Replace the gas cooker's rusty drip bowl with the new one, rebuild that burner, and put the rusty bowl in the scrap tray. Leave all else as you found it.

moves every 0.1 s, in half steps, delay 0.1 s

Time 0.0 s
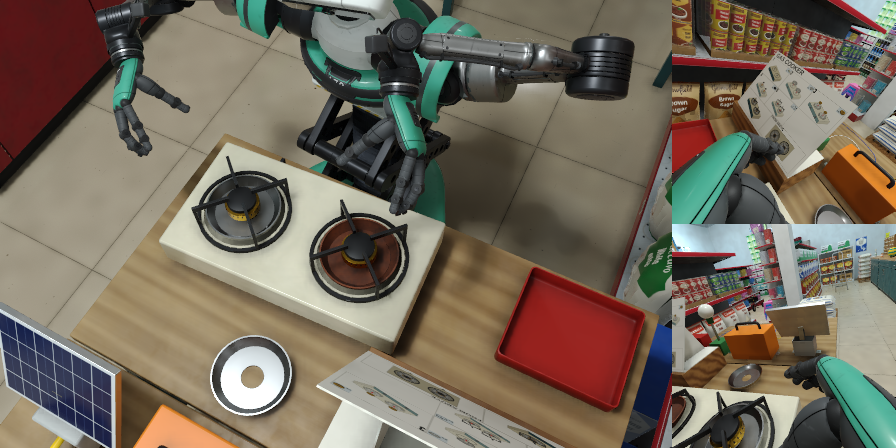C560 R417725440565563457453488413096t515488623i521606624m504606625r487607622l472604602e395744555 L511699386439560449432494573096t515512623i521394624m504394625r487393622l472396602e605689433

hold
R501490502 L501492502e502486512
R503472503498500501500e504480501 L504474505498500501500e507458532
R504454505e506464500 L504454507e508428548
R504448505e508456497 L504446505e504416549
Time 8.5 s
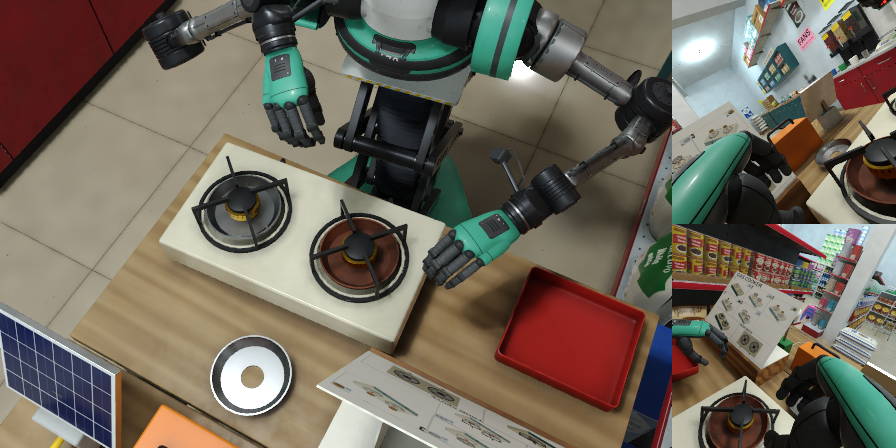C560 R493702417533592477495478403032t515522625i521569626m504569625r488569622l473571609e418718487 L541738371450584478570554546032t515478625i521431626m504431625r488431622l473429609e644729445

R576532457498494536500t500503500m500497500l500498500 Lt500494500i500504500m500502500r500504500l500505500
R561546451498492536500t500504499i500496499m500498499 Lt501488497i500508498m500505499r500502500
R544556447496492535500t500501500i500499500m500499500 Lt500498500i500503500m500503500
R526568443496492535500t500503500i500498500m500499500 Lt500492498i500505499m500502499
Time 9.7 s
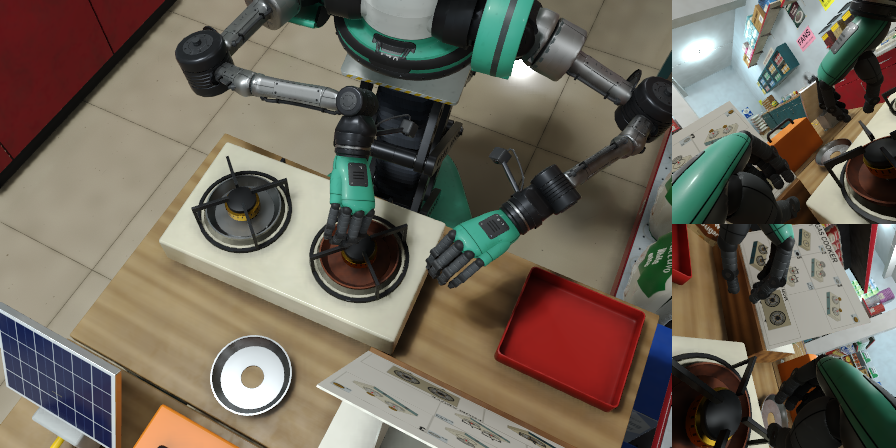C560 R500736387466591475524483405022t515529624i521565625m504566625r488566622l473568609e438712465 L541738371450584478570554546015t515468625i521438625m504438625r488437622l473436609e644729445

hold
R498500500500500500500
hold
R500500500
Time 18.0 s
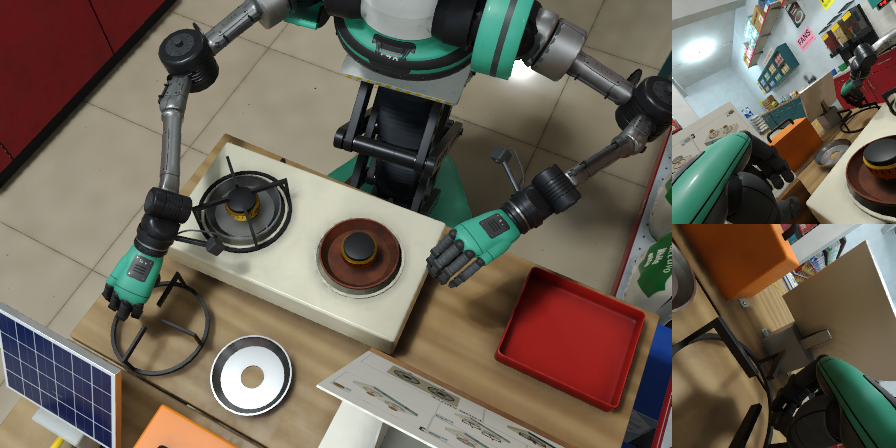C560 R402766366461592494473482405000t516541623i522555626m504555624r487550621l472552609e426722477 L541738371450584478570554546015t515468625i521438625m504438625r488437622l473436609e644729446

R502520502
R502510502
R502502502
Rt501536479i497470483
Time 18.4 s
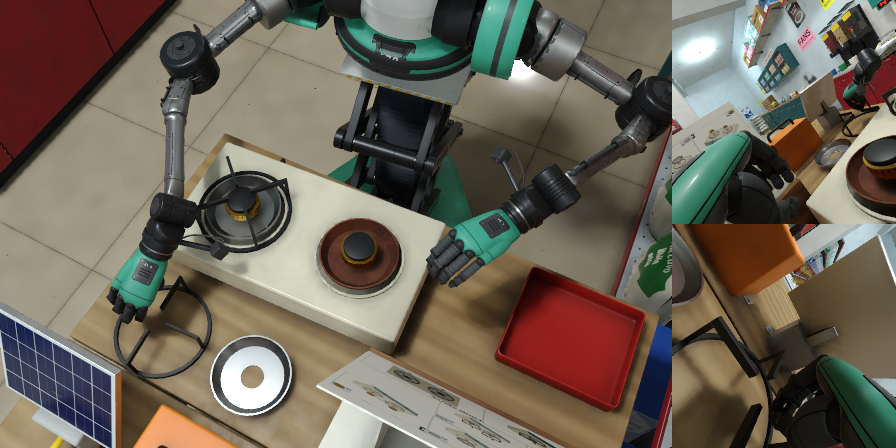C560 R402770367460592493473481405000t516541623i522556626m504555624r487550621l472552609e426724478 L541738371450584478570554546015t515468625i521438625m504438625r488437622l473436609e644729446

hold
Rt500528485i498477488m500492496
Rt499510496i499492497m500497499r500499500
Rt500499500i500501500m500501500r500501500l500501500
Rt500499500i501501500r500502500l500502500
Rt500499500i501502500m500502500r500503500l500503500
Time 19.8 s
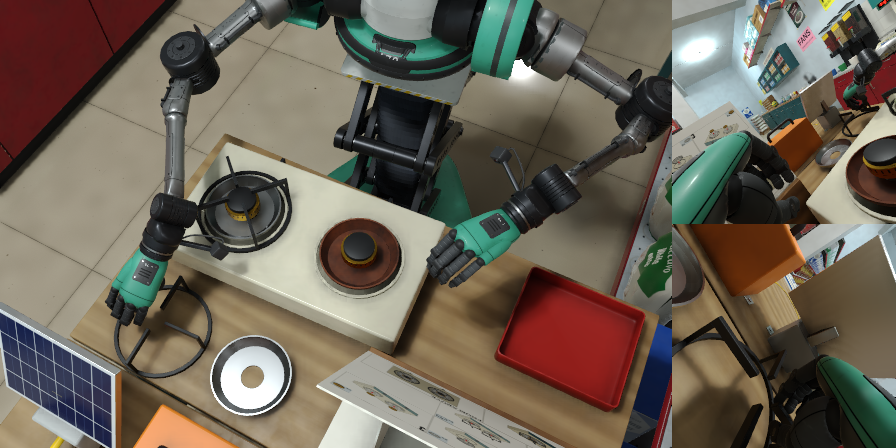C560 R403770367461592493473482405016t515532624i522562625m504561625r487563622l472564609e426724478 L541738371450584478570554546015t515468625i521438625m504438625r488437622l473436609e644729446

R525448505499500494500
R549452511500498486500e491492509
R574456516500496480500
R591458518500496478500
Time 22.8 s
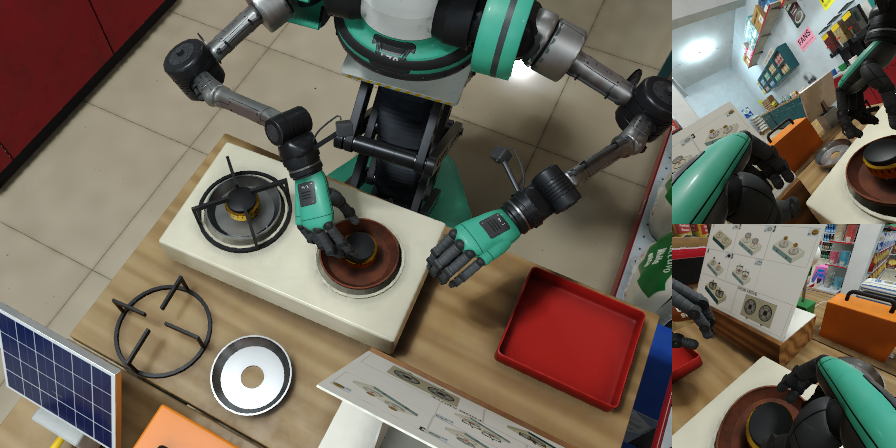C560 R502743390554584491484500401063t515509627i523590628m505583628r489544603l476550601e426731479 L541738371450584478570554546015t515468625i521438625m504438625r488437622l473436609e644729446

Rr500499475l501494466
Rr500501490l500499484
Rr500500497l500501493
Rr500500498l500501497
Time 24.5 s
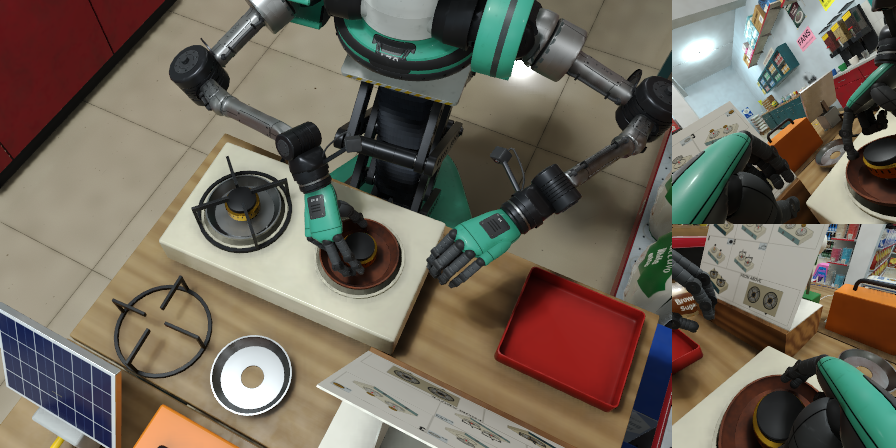C560 R506754390554584491484500401084t515499625i523597626m506598626r490540566l478539560e428735479 L541738371450584478570554546015t515468625i521438625m504438625r488437622l473436609e644729445

hold
hold
hold
Le496512500
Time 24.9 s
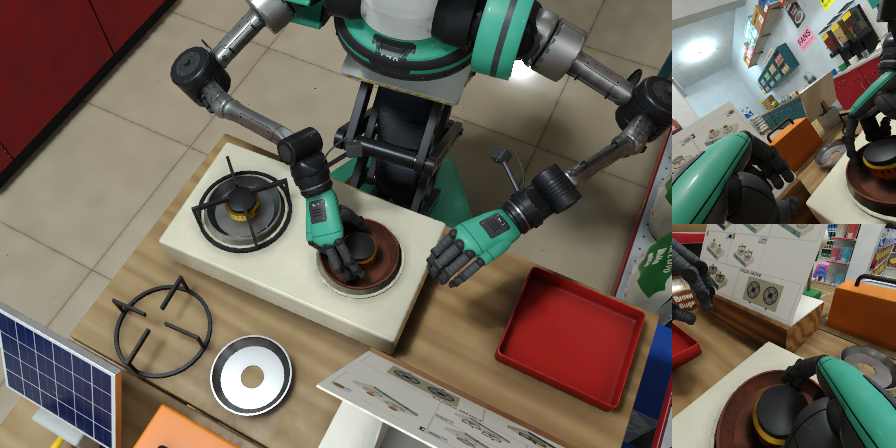C560 R506757389554584491484500401086t515496625i524597625m506598625r490540566l478539560e428736480 L541738371450584478570554546015t515468625i521438625m504438625r488437622l473436609e644729446

Le488536499
Le478558498
L498500500e470566497
Le466566498
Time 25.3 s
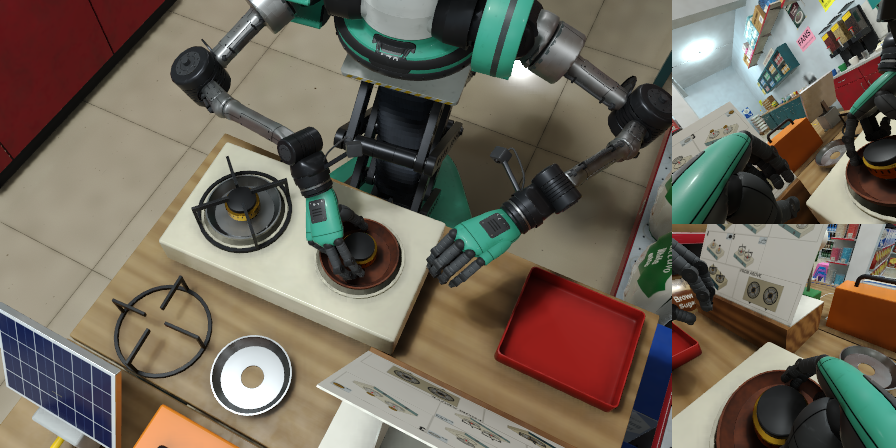C560 R506757390553584491484500401086t515496625i524597625m506598625r490540566l478539560e428736480 L541738371450584478570554546015t515468625i521438625m504438625r488437622l473436609e642736445

Le462564498
L500500502e464554498
Le480528500
hold
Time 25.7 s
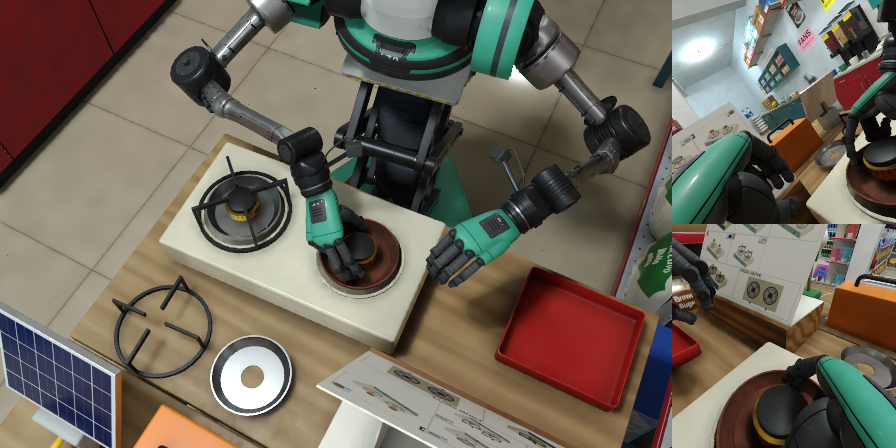C560 R506756389553584491484500401086t515496625i524597625m506598625r490540566l478539560e428736480 L541737371450583478570555546015t515468625i521438625m504438625r488437622l473436609e634749445

hold
hold
Rt500503500i500494500m500495500
Rt500504500
Ri500494500m500495500
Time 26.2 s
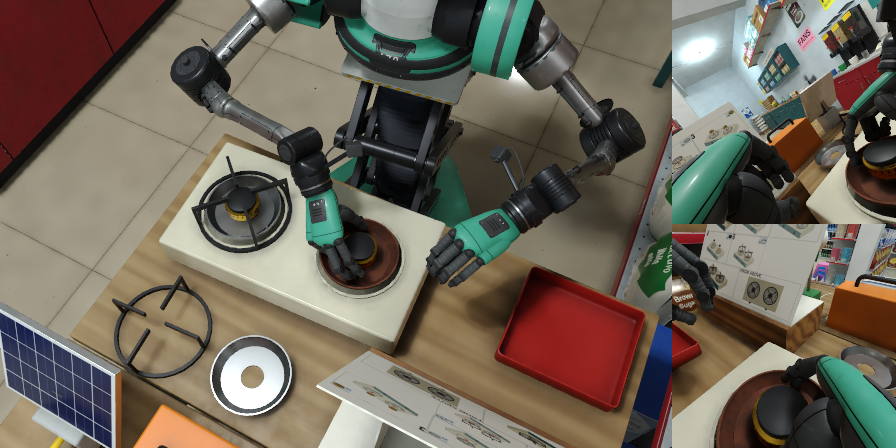C560 R506756389553584491484500401084t515497625i523595625m506597625r490540566l478539560e428736480 L541738371450584478570554546015t515468625i521438625m504438625r488437622l473436609e633749445

Rt500503499i500494500m500495500
Rt500503499i500494500m500495500
Rt500504500i500494500m500495500
Rt500506500i500499500m500495500
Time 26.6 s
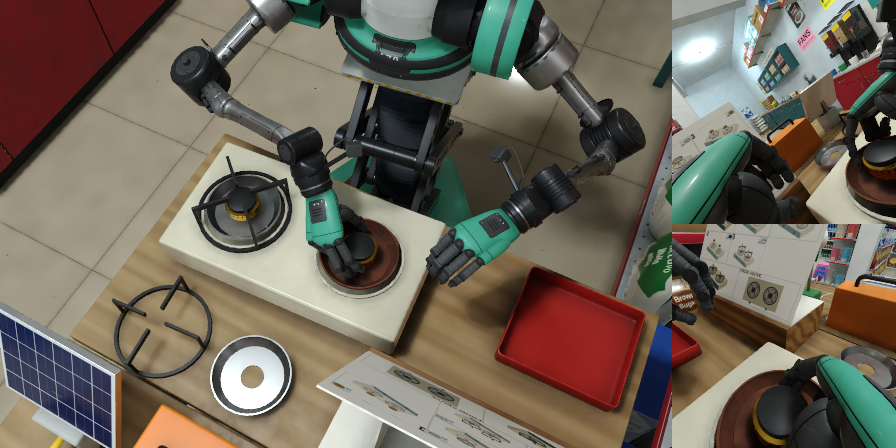C560 R506756389553584491484500401072t515502624i523587625m506590625r490540566l478539560e428736480 L541738371450584478570554546015t515468625i521438625m504438625r488437622l473436609e633749445

Rt500507500m500495500
Rm500495500
Rt500502500i500498500m500499500
Rt500508500i500495500m500496499r500501499l500500499
Rt501515500i500492500m500493499r500500497l501500497
R500494502t501518499i499491500m500491499
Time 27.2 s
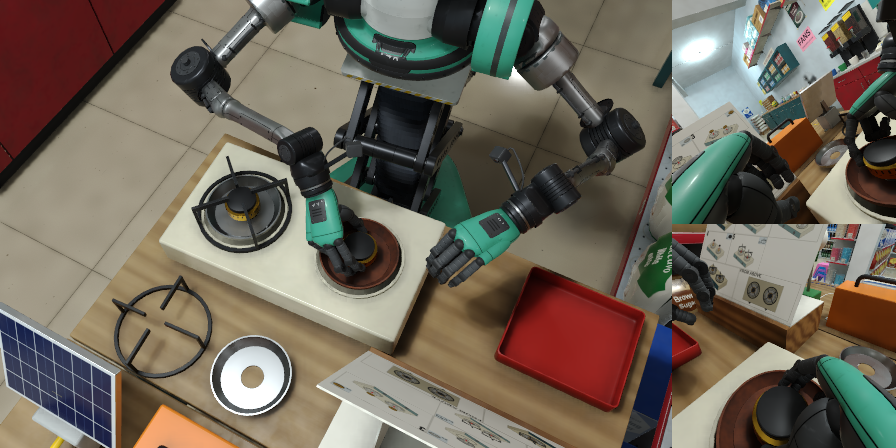C560 R506756389553584491484500401063t515508624i524585625m506586625r490540566l478539559e428736480 L541738371450584478570554546015t515468625i521438625m504438625r488437622l473436609e633749445

R498480502r500500497l501501497
R498466500t501518499i499490500m500489499r500500497l501500498
R500458500t501518498l500500498
R492456505r500500497l500500498 L499500506500502500500
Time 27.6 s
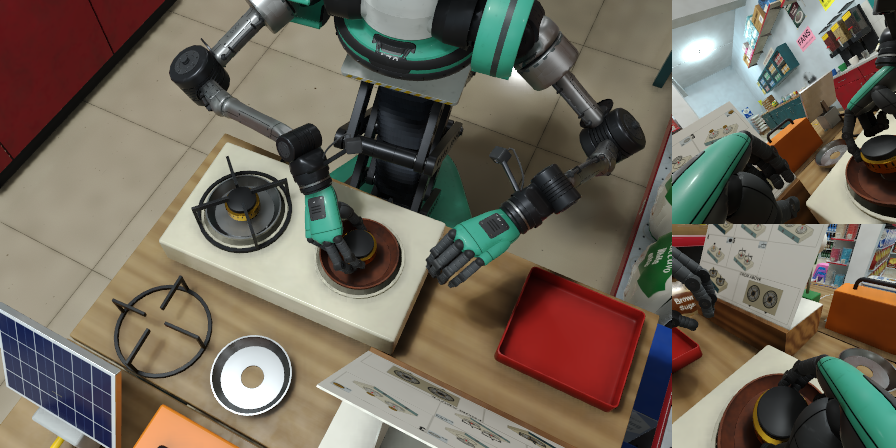C560 R506753389553584491484500401061t515509625i524584625m506585625r490540562l479540556e428734479 L541738371450584478570554546015t515468625i521438625m504438625r488437622l473436609e633749445

R473454511 L492504515502508496500
R452452517500502500500r500501497l500501498 L481510530503516492500
R436454525 L469516548503522490500
R429456528500504500500 L461522563505526487500
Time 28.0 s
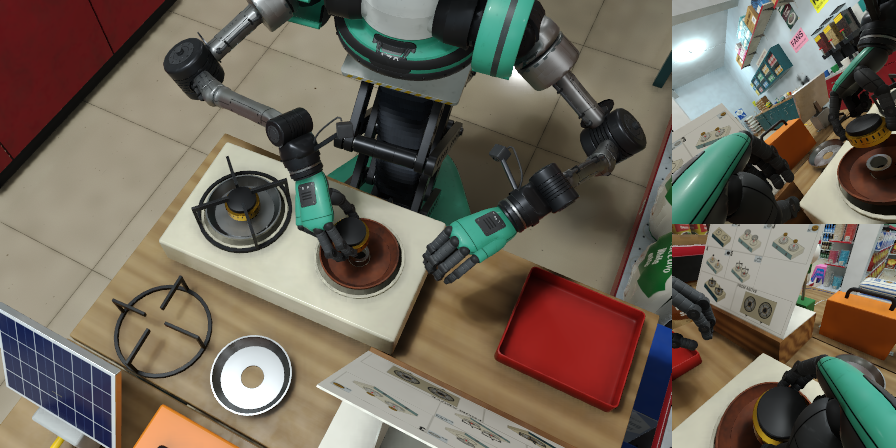C560 R501744392553584491483500401060t515509624i524583626m506585625r490540559l479540554e425730481 L539739374451585481574552543015t515468625i521438625m504438625r488437622l473436609e633749444

R427460530500508500500r500501498l500501498 L457524569506528485500
R425466532502510500500 L459522569506528485500
R425476534502514500500 L461522567505526487500
R431486534500514500500t502519498m500491498r499502499 L466520558505522487500
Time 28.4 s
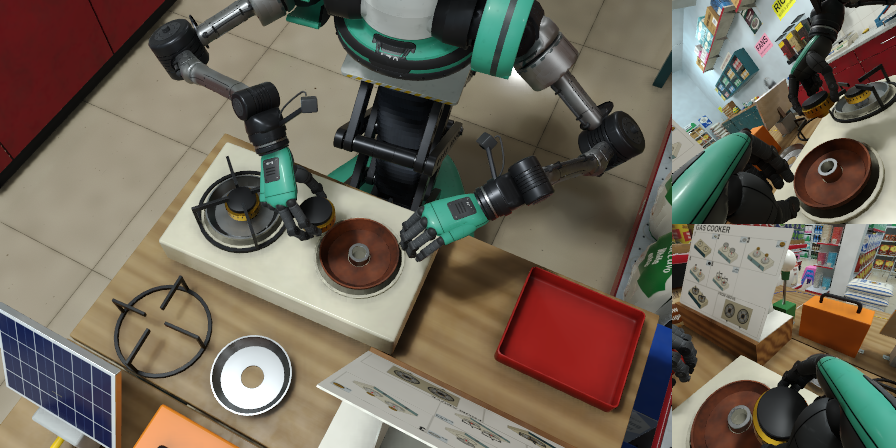C560 R485736398553584488478500402060t515509624i524583626m506585625r490541556l478541551e417727492 L531744388458590494586542529015t515468625i521438625m504438625r488437622l473436609e631748442

R445492528500512500500 L476512541503518492500
R464494520 L488506521503512494500
R485496510 L497502506
hold
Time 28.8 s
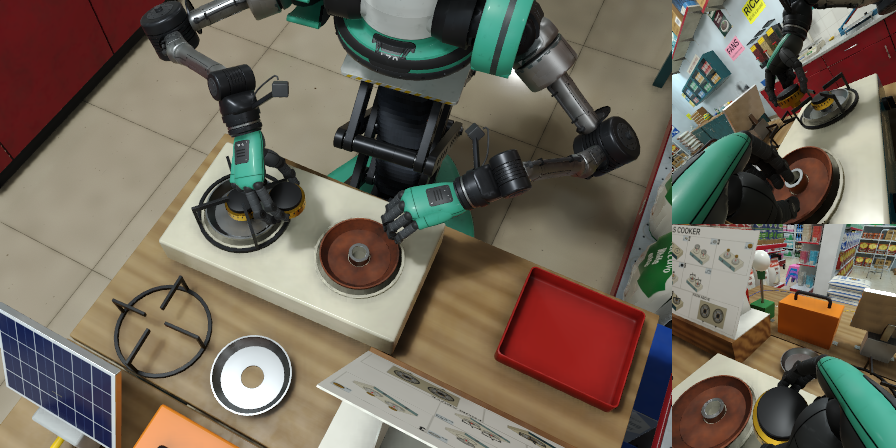C560 R474734404552584484470500405060t515509624i524583626m506585625r490543556l478542551e412725502 L526747398464593501592536518015t515468625i521438625m504438625r488437622l473436609e629749439

hold
R500498500
L498508502
L494528503
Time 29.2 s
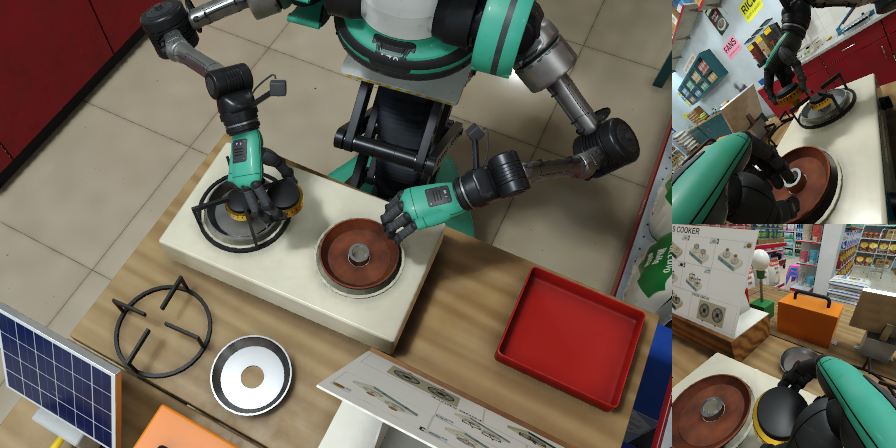C560 R473733404552584484470500405060t515509624i524583626m506585625r490543556l478542551e412725502 L526747398464593502592535518015t515468625i521438625m504438625r488437622l473436609e628748438

L492546501
L490554499
R500498500500502500500 L488550499
L488540499
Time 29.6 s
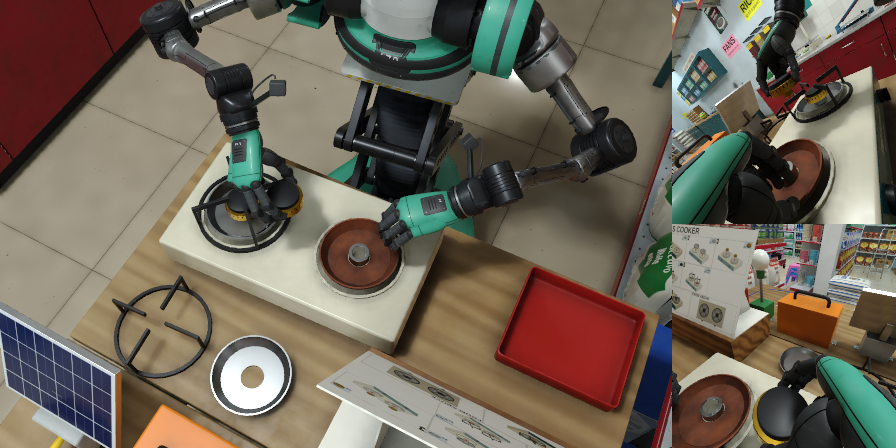C560 R473733404552584484470500405060t515509624i524583626m506585625r490543556l478542551e412725502 L524755398464593502592535518015t515468625i521438625m504438625r488437622l473436609e628751441

L488526499
hold
Lt501502500
Lt501503500
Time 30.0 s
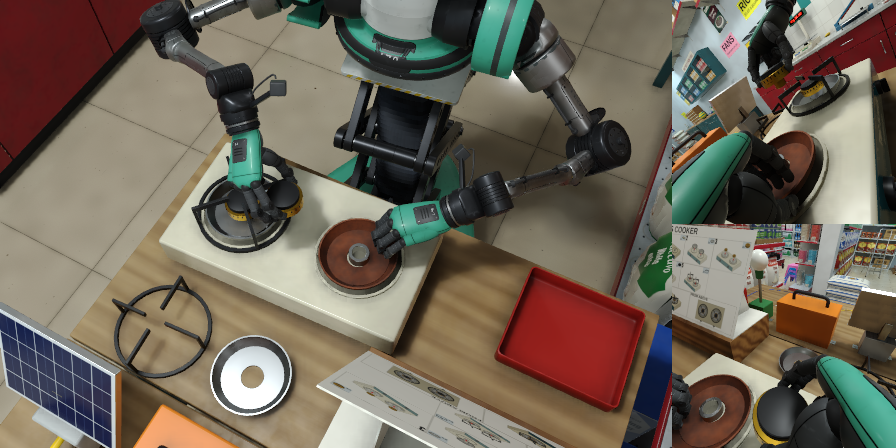C560 R473733404552584483470500405060t515509624i524583626m506585625r490543556l478542551e412725502 L522761398464593502592535518013t514466624i521438625m504438625r488437622l473436609e627754442

hold
Li500503500m500504500r500505500l500504500
Li500504500l500505500
Li500504500m500504500r500506500l500505500
Li500504500m500504500r500506500l500505500
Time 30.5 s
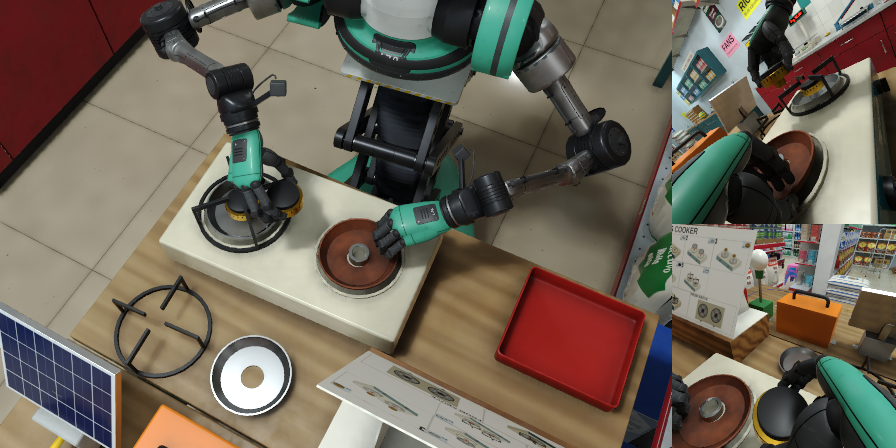C560 R473733404552584483470500405060t515509624i524583626m506585625r490543556l478542551e412725502 L522761398464593502592535518010t515466623i521441625m504441625r488442622l472440609e627754442

Li500504500m500504500r500505500l500505500
Li500505500m500505500r500505500l500505500
Li500505500m500505500
Lt500501501i500500499m500499500r500503500l500503500
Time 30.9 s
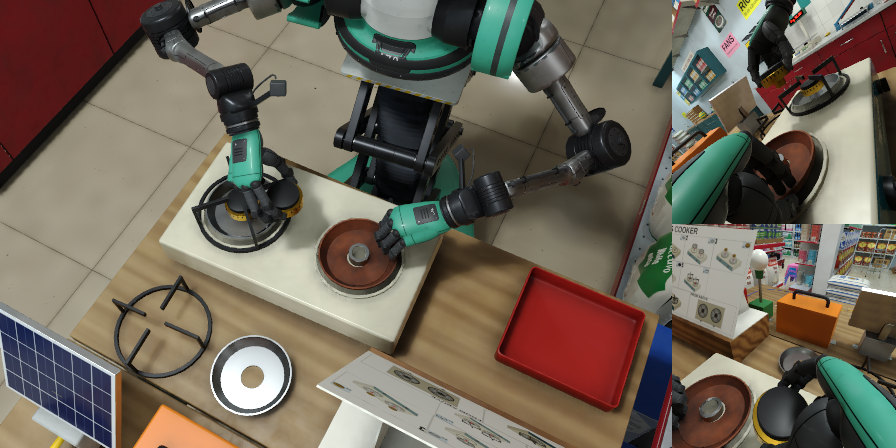C560 R473733404552584483470500405060t515509624i524583626m506585625r490543556l478542551e412725502 L522761398464593502592535518005t515466623i521446625m504446625r487448622l472446609e627754442

Lt501496499i500502498m500499499
Lt502488497i499504498m500501499
Lt502483494i499508497m500504498
hold
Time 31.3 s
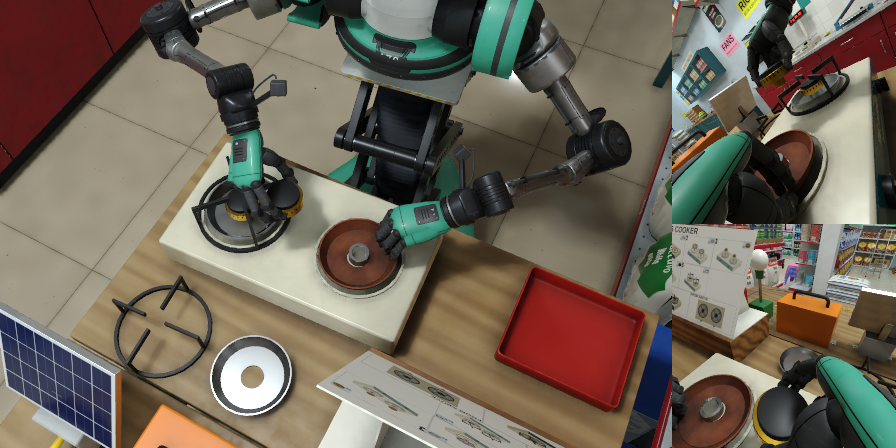C560 R473733404552584483470500405060t515509624i524583626m506585625r490543556l478542551e412725502 L522761398464593502592535518001t515464623i521449624m504447624r487450622l472448609e627754442

L498494500498500504500t502484495i500509497m500504499r500502500l500502500
L498482500497500510500t502484494
L500470500496500519500
L502458502495500525500t501483494i499509496l501502499
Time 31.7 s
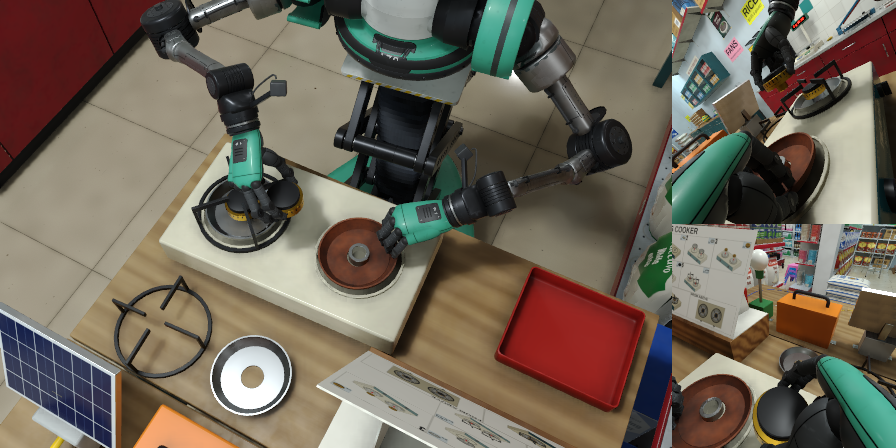C560 R473733404552584483470500405060t515509624i524583626m506585625r490543556l478542551e412725502 L522759398460591501590540517000t516463623i521449625m504451624r487452622l472449609e628754443

L502456502495500527500m500501499r501503498
L502462502496502523500t500485494i499511495
L502474502498500514500i499513495m501502499
L502488500499500506500
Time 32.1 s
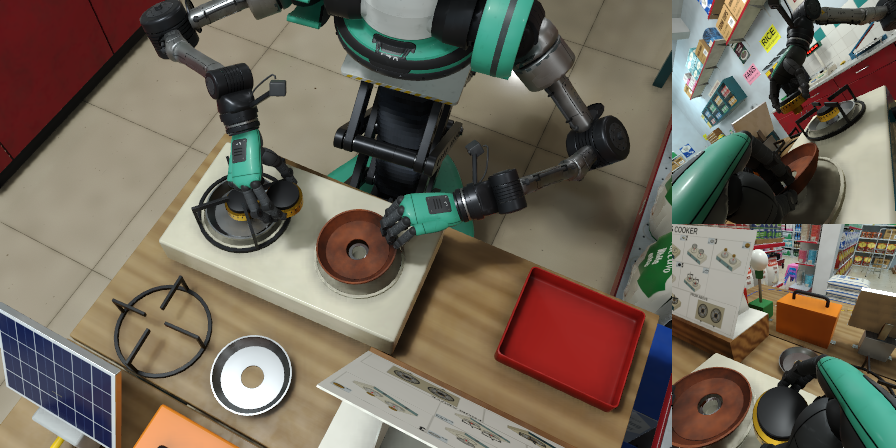C560 R473733404552584483469500405060t515509624i524583626m506585625r490543556l478542551e412725502 L522751398445583498582555515000t516462623i522448625m504450624r488452622l473451609e629756447

hold
L500498500
hold
L502496500500498502500
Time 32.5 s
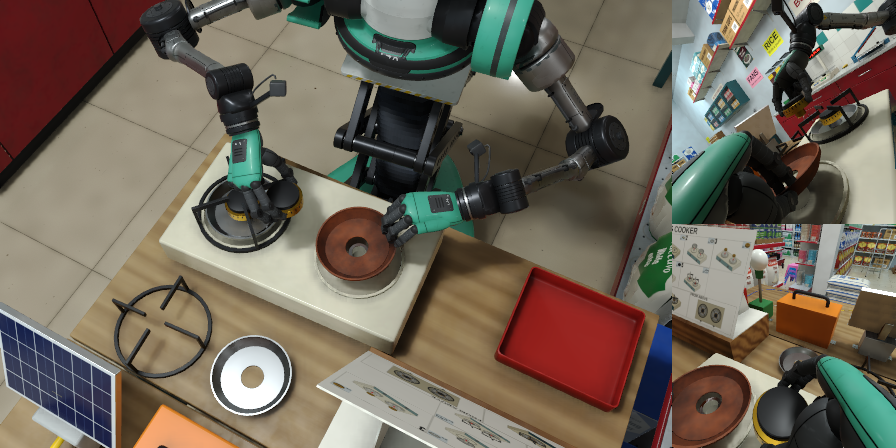C560 R473734404552584483469500405060t515509624i524583626m506585625r490543556l478542551e412725502 L522750398444583498582556515000t516462623i523448625m505450624r488451622l473451609e629757448

L508488495500490502500
L516478484500480500500
L529464471500472500500
L542454459500466500500
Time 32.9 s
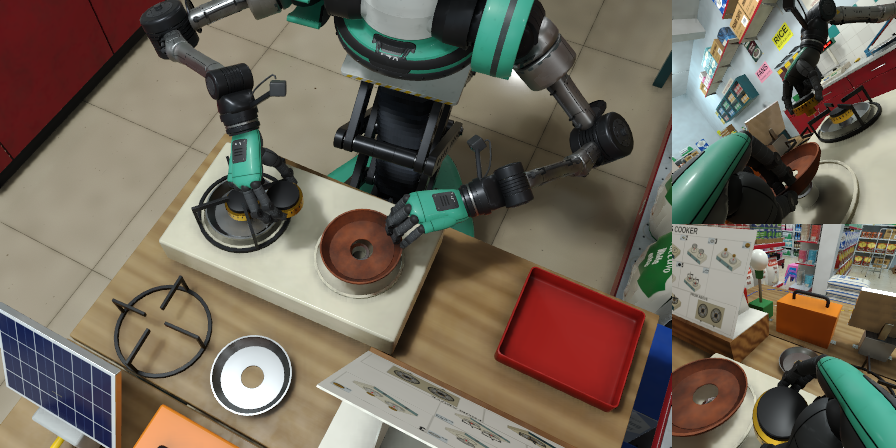C560 R473733404552584483470500405060t515509624i524583626m506585625r490543556l478542551e412725502 L524747395444583493579556524000t516462623i523448625m505450624r488451622l473451609e631755448

L549450452500462500500
L553454450500462500500
L555460450498462500500
L557468451498462500500t500485495i497512494r500502499
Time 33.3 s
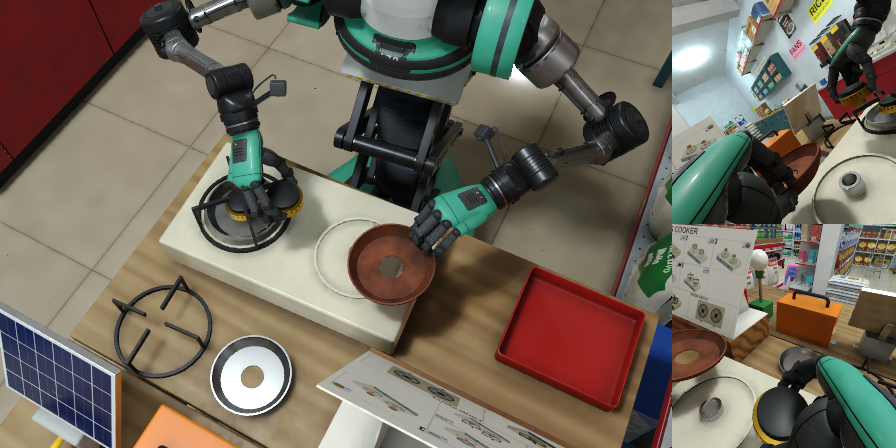C560 R473733404552584483470500405060t515509624i524583626m506585625r490543556l478542551e412725502 L535737384448583478570556544000t516462623i523449625m505450624r488451622l473451609e636750449

Rt500519498m501491499 L559474455500462500500
L560482459500464500500
L560492461500464500500
L561500465500462500500
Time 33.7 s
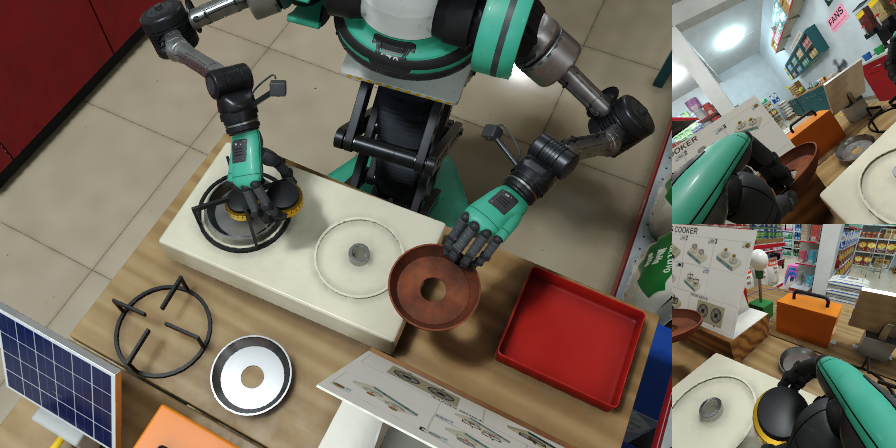C560 R473733404552584483470500405060t514509624i524583626m506585625r490543556l478542551e412725502 L548733374456582465556556561000t515462623i520448625m505450624r487451622l473451609e639748452

L561506467500462500500
L561514471500462498500
Rt503518498i498491499 L562522475500462498500
L560528479500462500500
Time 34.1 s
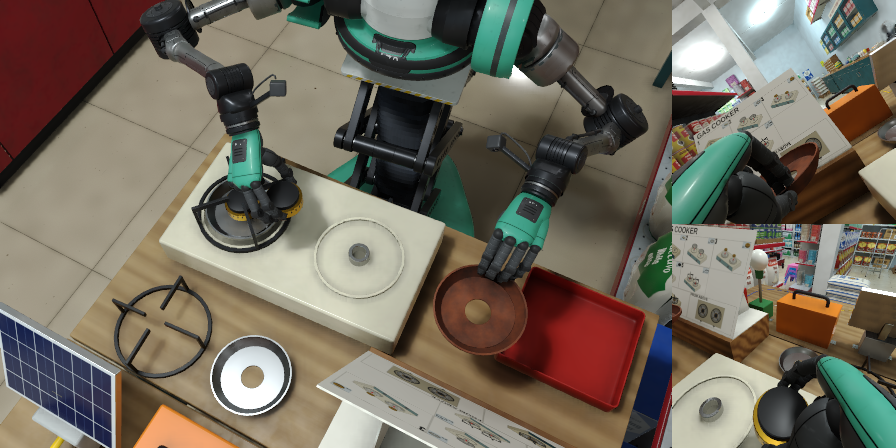C560 R473734404552584484470500405060t514509624i524583626m506585626r490543556l478542551e412725502 L561735366467582454537556574000t515462623i520448625m505450624r487451622l473451609e638752456

L563536483500462500500
L563544487500462498500
L564550493500462498500
L564556497500462498500
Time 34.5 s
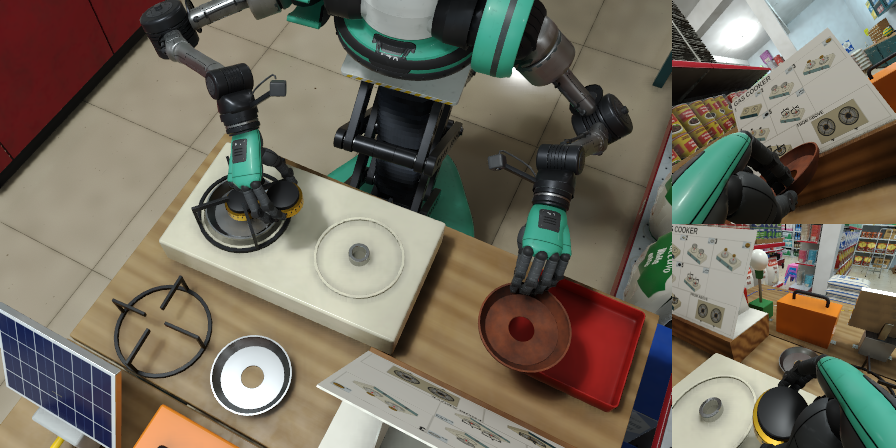C560 R473733404552584484470500405060t515509624i523583625m506585626r490543556l478542551e412725502 L575742363481582446515556581000t515462623i520448625m505450624r487451622l473451609e635759463

L567564503500462500500t499486495i500513494m500503498
L565568507502462500500
L562570513502462500500
L552562514500468498500
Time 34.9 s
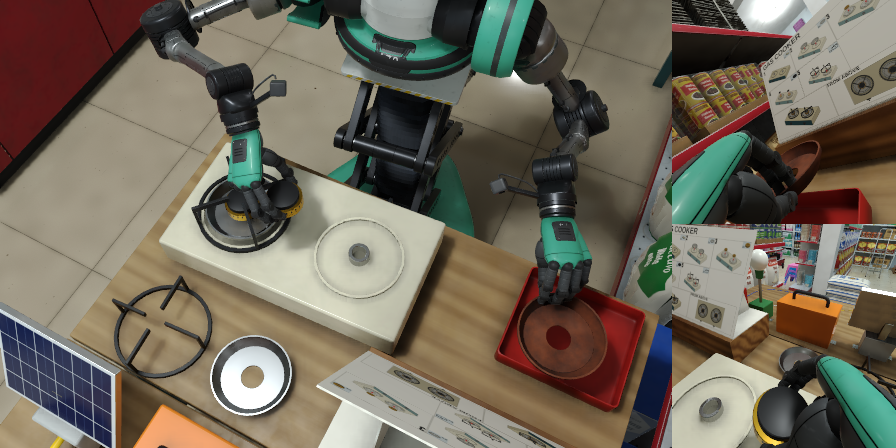C560 R473733404552584484470500405060t515509624i523583625m506585626r490543556l478542551e412725502 L590755363496582443492556582000t515463623i523450625m505450624r487451622l473451609e629768474

L534544512500476498500
L517526508502484498500
L507510505
hold
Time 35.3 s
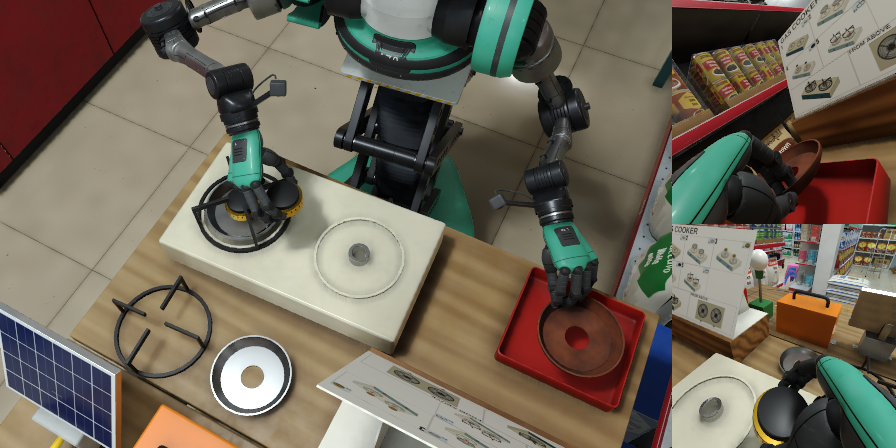C560 R473733404552584483470500405060t515509624i523583625m506585626r490543556l478542551e412725502 L597763365505582444480556580000t515463623i523450624m505450623r487451622l473451609e623773481

L500500502500498500500t500484494m500501499
hold
L500500500500500500500
L502506502
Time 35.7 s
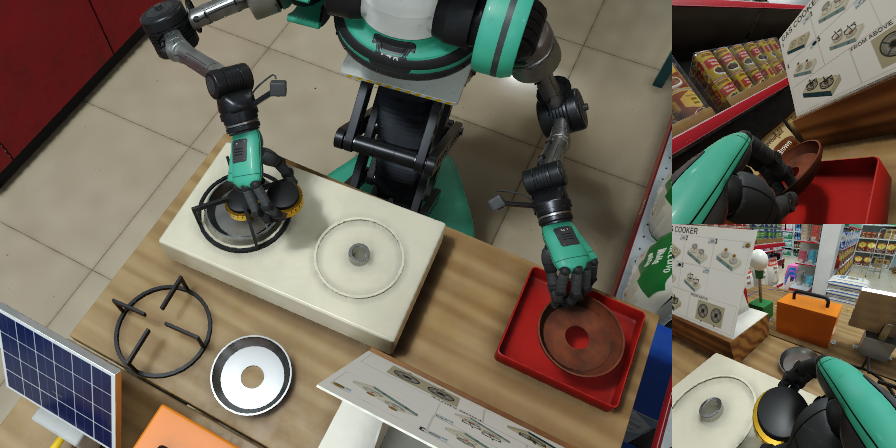C560 R473733404552584483470500405060t515509624i523583625m506585626r490543556l478542551e412725502 L597763366506582444479556580000t515463623i523450624m505450623r487451622l473451609e622774482

L511520505500496500500
L515536506500492500500
L513548507500492500500
Rt500519498i499491499 L509552505e487506530
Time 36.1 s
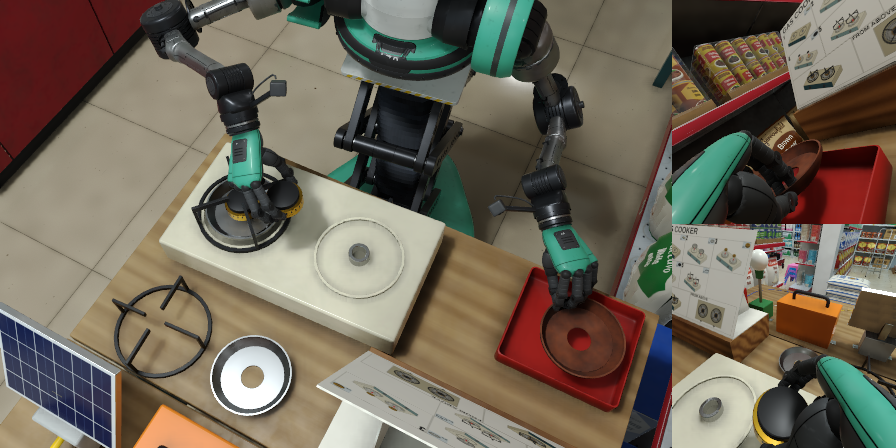C560 R473733404552584483470500405060t515509624i523583625m506585626r490543556l478542551e412725502 L599769366508583444476556579000t515463623i523450624m505450623r487451622l473451609e620774485

L504554502e491504525
L500548502e488506521
L500538502i496512494e488506515
L500524500e491502509
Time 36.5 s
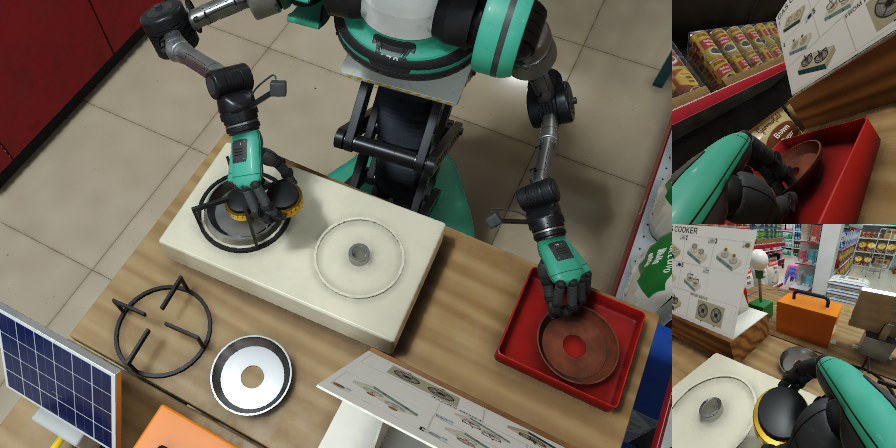C560 R473734404552584484469500405060t514509624i523583625m506585626r490543556l478542551e412725502 L600779367508583444476556579000t515463623i523450624m505450623r487451622l473451609e618776490

L500512500e496500504
Le498500502
Lt503485494i502511495
hold
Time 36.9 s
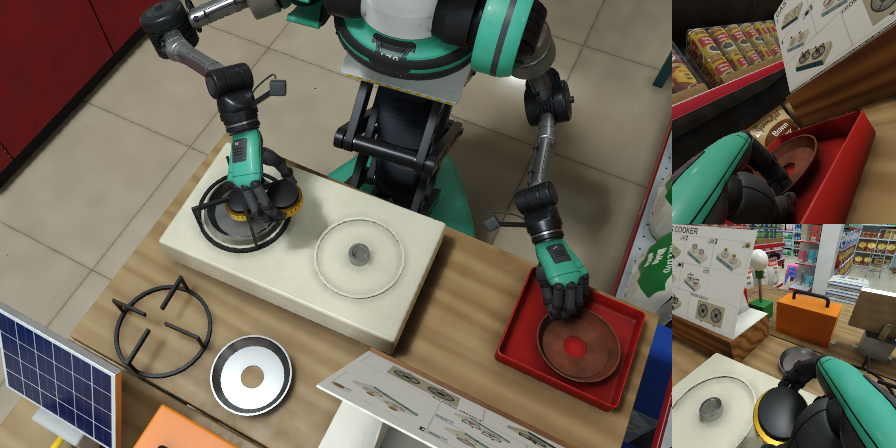C560 R473733404552584483470500405060t514509624i523583625m506585626r490543556l478542551e412725502 L600781367509582444476556579000t514463623i518450624m505450623r487451622l473451609e617776491

Rt502519498 Lt501491497i501507498m500501500r500502499
Lt499498500i498502499r500501500
Lt499501500i497499500m500499500r500499500l499499500
Lt500501500m500498500r500498500l499498500
